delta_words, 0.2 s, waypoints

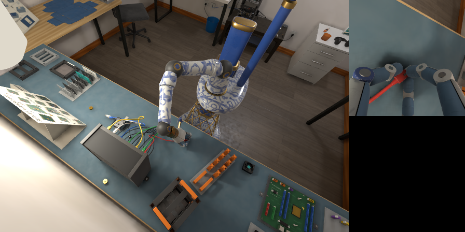R 142 935 406, 59 80 13, 60 -32 -74, 12, tips 0 -16 145, 7 4 142, -14 11 146. Base. Camera 953, 6 85 52, 100 -7 0

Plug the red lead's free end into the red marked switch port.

R left 7 near 2 tipaway 2 cw 2 tipright 7 open 1t500500499i502501501m500500500 B500500500
